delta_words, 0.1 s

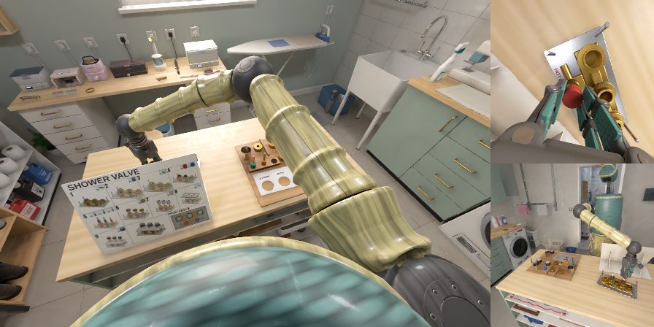R -414 661 533, 1 100 0, 56 -1 83, 31. Base. Head -16 50. Camera 1616, 0 77 64, 100 0 0

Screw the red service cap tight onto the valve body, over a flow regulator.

R right 1 close 10 B500500500
